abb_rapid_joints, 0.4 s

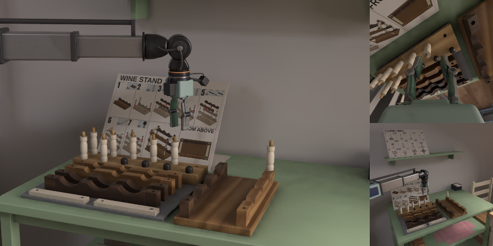R joints -24 90 180 166 0 -89 -35, 789 332 967, 1 2 -100, 86 -51 0, 41. Torso joints 707. Camera 1332 -1122 1336, -33 92 -23, 94 34 1
MoveAbsJ [-24.0,89.9,179.9,166.4,0.4,-88.7,-35.1], vmax, fine, tool0;
g_MoveTo 40.5;
Set_torso [706.5];

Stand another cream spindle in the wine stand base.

MoveAbsJ [-24.6,88.9,175.6,162.1,0.1,-89.0,-33.9], vmax, fine, tool0;
